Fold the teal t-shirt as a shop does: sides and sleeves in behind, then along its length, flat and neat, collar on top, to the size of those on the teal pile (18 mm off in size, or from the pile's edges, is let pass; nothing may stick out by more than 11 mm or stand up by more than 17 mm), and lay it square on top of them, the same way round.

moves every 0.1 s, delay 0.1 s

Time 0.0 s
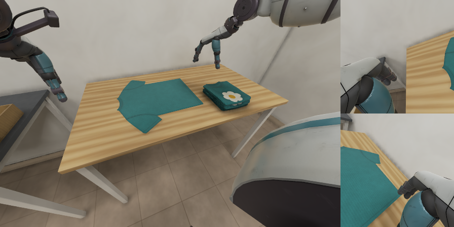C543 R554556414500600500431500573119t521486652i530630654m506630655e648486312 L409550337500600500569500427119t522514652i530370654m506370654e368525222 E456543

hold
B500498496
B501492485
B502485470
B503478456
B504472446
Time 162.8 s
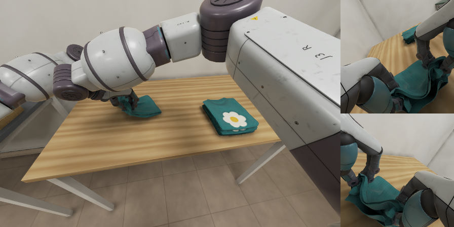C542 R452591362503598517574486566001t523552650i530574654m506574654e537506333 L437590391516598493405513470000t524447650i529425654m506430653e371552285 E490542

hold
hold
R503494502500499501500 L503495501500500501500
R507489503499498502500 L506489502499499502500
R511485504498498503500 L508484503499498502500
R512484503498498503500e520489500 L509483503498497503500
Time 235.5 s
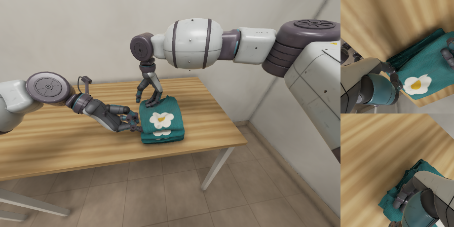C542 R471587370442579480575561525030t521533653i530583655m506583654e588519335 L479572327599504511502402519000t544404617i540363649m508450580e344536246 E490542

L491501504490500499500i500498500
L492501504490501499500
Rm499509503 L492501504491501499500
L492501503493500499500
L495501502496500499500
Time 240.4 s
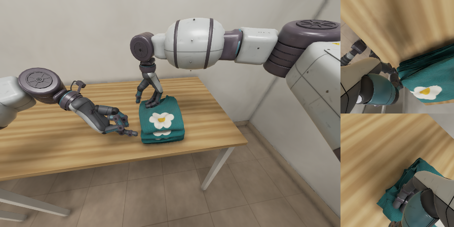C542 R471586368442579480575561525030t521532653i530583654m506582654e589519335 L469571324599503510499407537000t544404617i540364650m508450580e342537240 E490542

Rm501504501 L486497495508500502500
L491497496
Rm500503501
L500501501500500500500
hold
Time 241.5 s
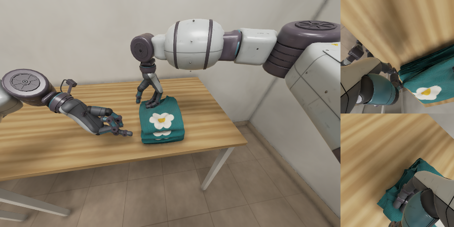C542 R471587369442579480575561525030t521532653i529583654m505583654e588519335 L465571323599504511501405530000t544404617i540364650m508450580e341537235 E490542

R499502504i501500501
R499502504
R500502504m501504501
R500502505
R499502505
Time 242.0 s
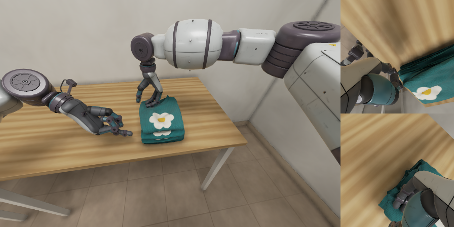C542 R471587370442579480575561525030t521532653i530583655m506583654e588519335 L465571323599504511501405530000t544404617i540364650m508450580e341537235 E490542

R499502504
R499502504
R499502504
R499502503i500501499
Rm500502501
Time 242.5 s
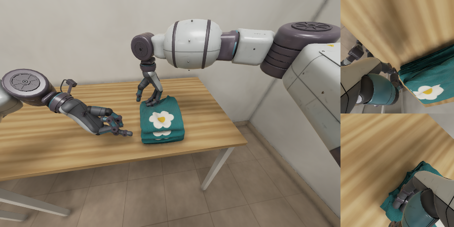C542 R471587372442579480575561525030t521532653i530583655m506584655e587520335 L465571323599504511501405530000t544404617i540364650m508450580e341537235 E490542

hold
R500502501
Ri500501500
hold
Ri500501501
hold
Rm501502501
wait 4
Ri501501500
hold
hold
Rm500503500 Lt499512513i498501500m500502508
Lt495537531i494503502m500495538
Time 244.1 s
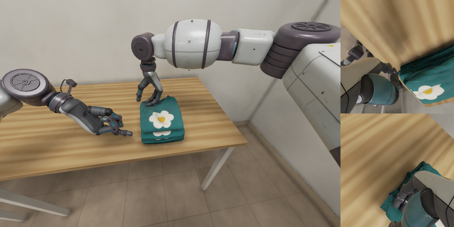C542 R471587372442579480575561525030t521532653i531583655m506583655e587520335 L465571323599504511501405530000t544405618i540364650m508450581e341537235 E490542

Ri499501500 Lt487581537i492505504m499466564
Lt481590521i492507503m498428560
Lt483565504i495504501m499435533
Rm500502501 Lt489535495i498501500m500461508
Lt495515496m500480500
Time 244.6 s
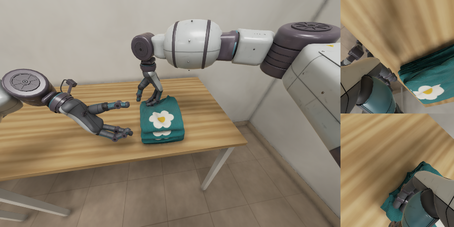C542 R471587372442579480575561525030t521532653i530583654m506583654e587520335 L465571323599504511501405530103t524503655i530375655m506385655e341537235 E490542

hold
hold
R499501501 L499500501t500499501i500498500m499500500
R500496500 L493500506501500502500t500491502i500501500m500505500
R502491499m500502501 L487500511501501503500t500487502i500505500m500508500
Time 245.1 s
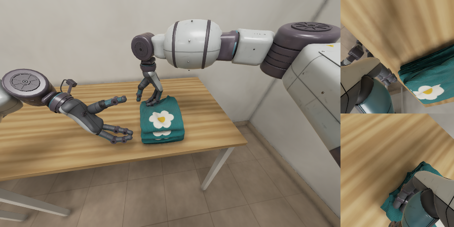C542 R471587372442579480575561525030t521532653i530583654m506583654e587519335 L464571323599505510501405530119t521512652i530374655m506371655e341536235 E490542

R502488499 L485500513501501504500t500486501i500508500m500510500
R503488498m500499500e503491498 L485501513502500505500t500489500i500510500m500510500
R509489495i500499500 L486501513502500505500t500491500i500510500m500511500
R515490492500501500500 L487502513502501504500t500491500i500510500m500511500e502495506
R517490492 L489501513502501504500t500490500i500510500m500511500
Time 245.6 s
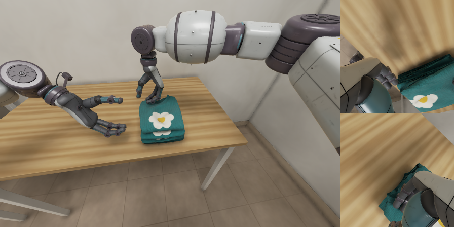C542 R474580370442579481575561525031t521533653i530583655m506584655e592515333 L457571330599512510509404527085t522493654i529388655m506388654e342534237 E490542

R516491491500501501500 L490502513501500505500t500491500i500510500m500511500
R514493491 L490502513501500505500t500492500i500511500m500511500
R512493490499501501500 L491502513502501504500t500492500i500511500m500511500
R511493490 L492503512502501504500t500492500i500511500m500510500
R510494489499501500500 L493503512502500505500t500491500i500506500
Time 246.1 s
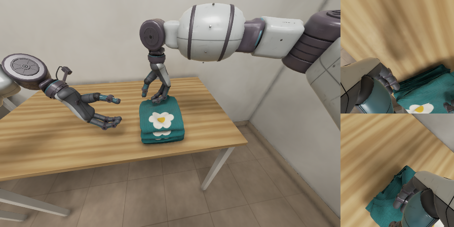C542 R481576365440578482574563523030t521533653i530583655m506584655e601514330 L451573337598519508517404523054t522480654i529405655m506405655e343533241 E490542

R509494489500502500500 L494502512502500505500t500492500i500506500m500505500
R508495488 L494503512502500505500t500497500i500505500m500505500
R507496488499501501500 L495504512501500504500i500502500m500501500
R506496488499501501500 L496504512501501504500t500494499i500505499m500503500
R504497487e507495496 L498504512502501505500t500498500i500501500m500501500
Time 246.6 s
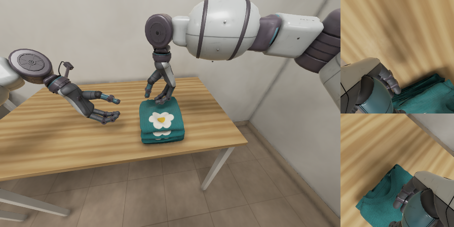C542 R485573360439577483575563521030t521533653i530583655m506584655e605513328 L448575343596527509524405521039t522472654i529413655m506413655e344532245 E490542

R503497486500501500500 L499504511502500505500t500499500
R502497486500502501500 L499504511502500504500
R501498486 L500505511501500504500
R499499486499501501500 L501505511501500505500
R498499485 L502506511502501505500
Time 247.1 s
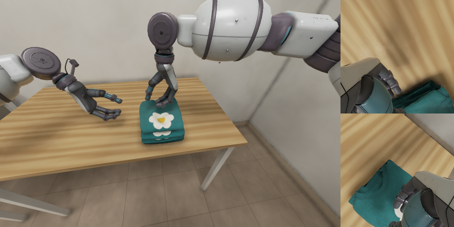C542 R487572352437577485574564519030t521533653i530583655m506584655e609513326 L447578350593535508533407517035t521470654i529414655m506414655e347531252 E490542

R497500484500501500500 L503506511502501505500e506494512
R496500483500501500500 L503506511502500505500
R495501483499501501500 L505504511502500504500
R494501483499501501500e499497500 L506506510501500504500
R493502483500501501500e496494500 L506507511501500505500
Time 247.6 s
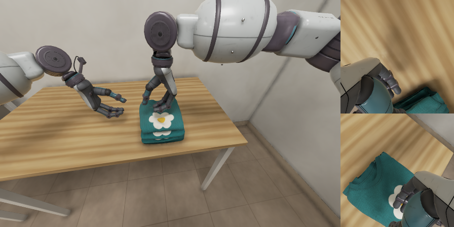C542 R485572343436576486574565517030t521533653i530583655m506584655e609512326 L449581356590542508541410514035t521470654i529414655m506414655e351529259 E490542

R491502482500501501500e493498502 L507507511502501505500
R490503482e492499503 L508506510502501504500
R489503482500501500500e491495503 L509506510502500504500
R489504483500502500500e490482500 L509506509502500504500
R489503484e488458493 L508505508502500504500
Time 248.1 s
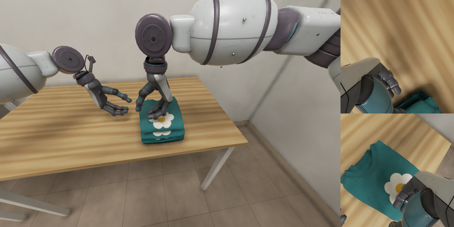C542 R480572334435575487574566516030t521533653i530583655m506584655e606509327 L452585361587549508548413511035t521470654i529414655m506414655e354528264 E490542

R491502487499501501500e487446487 L509506507501500504500
Re493466490 L510507508501500504500
R500500499500500500500 L513507509502500504500
L515509510502501505500
L514507509501501504500
